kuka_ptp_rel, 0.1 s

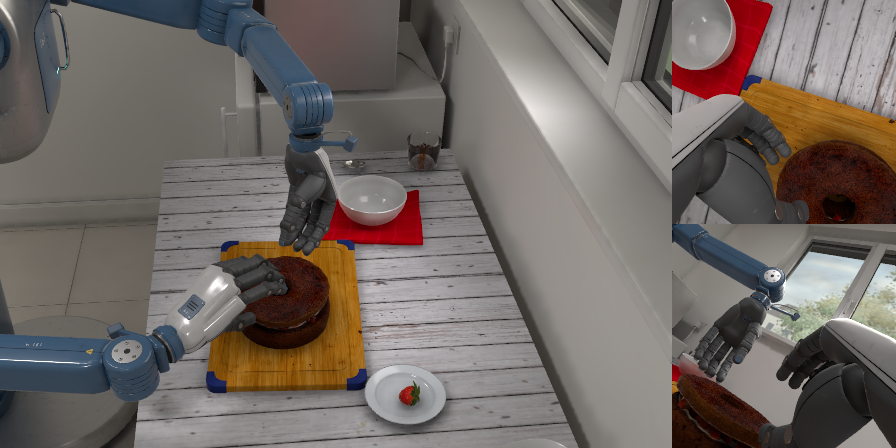R joints -25 36 26 105 -43 49 88, 566 -467 140, 67 52 -52, 41 33 85, 63, tips 22 25 176, 30 109 178, 6 109 178, -18 110 173, -39 113 155. L joints 78 -4 -88 70 82 -85 124, 653 -293 133, -43 -52 -74, -47 -57 67, 64, tips 21 -24 176, 30 -109 178, 6 -110 178, -18 -110 173, -39 -112 155. Torso joints 403. Camera 567 -1673 1145, 10 81 -57, 99 -11 1

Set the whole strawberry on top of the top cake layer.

R: PTP_REL {A1 -0.18, A2 0.06, A3 0.27, A4 -0.04, A5 0.16, A6 0.20, A7 0.00}
R: GRIP(64.1)
L: PTP_REL {A1 0.03, A2 0.15, A3 0.06, A4 0.07, A5 0.01, A6 -0.06, A7 -0.08}
L: GRIP(63.3)
